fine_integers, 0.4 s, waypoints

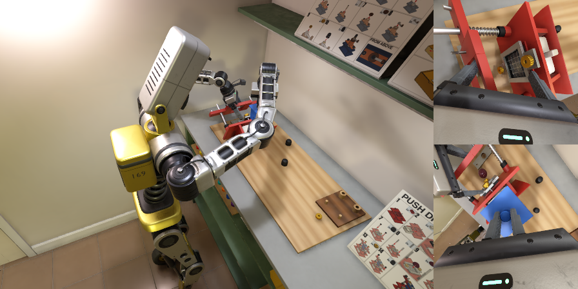R 529 115 316, 15 27 -95, 86 -50 -1, 21. L 518 281 185, 46 -25 -85, -48 -87 0, 105. Base. Camera -76 -742 987, 30 68 -66, 91 -41 0
52870,11473,31587,-25590,-14706,-4050,2113,51814,28089,18458,28096,-7279,7934,10474,0,0,0

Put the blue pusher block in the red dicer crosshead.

52813,9292,31663,-25602,-14688,-4061,1140,51767,27487,18546,27983,-7518,7910,6473,3,-1,0
